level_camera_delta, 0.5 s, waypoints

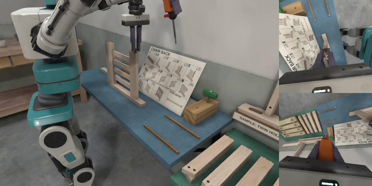R 119 44 667, 43 90 3, -25 9 96, 42. L -17 245 905, 0 100 0, -88 0 -47, 17. Base. Camera 563, 0 49 87, 100 -1 0

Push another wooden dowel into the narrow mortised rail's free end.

R499499500500500500490 L499478499
